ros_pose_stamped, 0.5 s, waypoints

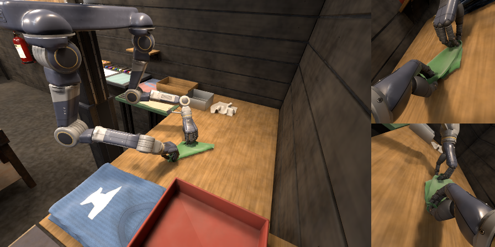R 356 14 818, 4 15 -99, 25 96 15, 4, tips 15 42 122, 21 60 125, 4 62 125, -13 57 122, -28 58 110. L 383 177 820, 8 -8 -99, -71 70 -12, 3, tips 17 -44 121, 21 -62 126, 4 -61 125, -13 -56 122, -28 -58 110. Base. Camera 701 -535 1469, -36 75 -55, 89 46 5
right_pose: {position: {x: 0.3561, y: 0.0135, z: 0.8180}, orientation: {x: 0.127, y: 0.989, z: 0.076, w: 0.010}}
right_gripper: {position: 0.0040}
right_thumb: {thumb_x: 0.0152, thumb_y: 0.0420, thumb_z: 0.1216}
right_index: {index_x: 0.0207, index_y: 0.0597, index_z: 0.1248}
right_middle: {middle_x: 0.0036, middle_y: 0.0623, middle_z: 0.1253}
right_ring: {ring_x: -0.0127, ring_y: 0.0569, ring_z: 0.1223}
right_little: {little_x: -0.0277, little_y: 0.0579, little_z: 0.1095}
left_pose: {position: {x: 0.3832, y: 0.1771, z: 0.8204}, orientation: {x: -0.385, y: 0.921, z: -0.054, w: 0.022}}
left_gripper: {position: 0.0028}
left_thumb: {thumb_x: 0.0165, thumb_y: -0.0435, thumb_z: 0.1210}
left_index: {index_x: 0.0211, index_y: -0.0619, index_z: 0.1256}
left_middle: {middle_x: 0.0045, middle_y: -0.0607, middle_z: 0.1247}
left_ring: {ring_x: -0.0125, ring_y: -0.0561, ring_z: 0.1217}
left_little: {little_x: -0.0276, little_y: -0.0578, little_z: 0.1096}
base: {forward: 0.0000, left: 0.0000, turn_left: 0.000}

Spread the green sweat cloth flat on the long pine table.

right_pose: {position: {x: 0.3563, y: 0.0137, z: 0.8344}, orientation: {x: 0.154, y: 0.986, z: 0.066, w: 0.007}}
right_gripper: {position: 0.0000}
right_thumb: {thumb_x: 0.0172, thumb_y: 0.0531, thumb_z: 0.1176}
right_index: {index_x: 0.0206, index_y: 0.0497, index_z: 0.1218}
right_middle: {middle_x: 0.0042, middle_y: 0.0558, middle_z: 0.1232}
right_ring: {ring_x: -0.0128, ring_y: 0.0553, ring_z: 0.1216}
right_little: {little_x: -0.0277, little_y: 0.0569, little_z: 0.1095}
left_pose: {position: {x: 0.3824, y: 0.1801, z: 0.8328}, orientation: {x: -0.376, y: 0.925, z: -0.045, w: 0.017}}
left_gripper: {position: 0.0000}
left_thumb: {thumb_x: 0.0166, thumb_y: -0.0518, thumb_z: 0.1176}
left_index: {index_x: 0.0203, index_y: -0.0504, index_z: 0.1222}
left_middle: {middle_x: 0.0045, middle_y: -0.0560, middle_z: 0.1229}
left_ring: {ring_x: -0.0125, ring_y: -0.0550, ring_z: 0.1215}
left_little: {little_x: -0.0274, little_y: -0.0586, little_z: 0.1096}
base: {forward: -0.0001, left: -0.0002, turn_left: 0.000}
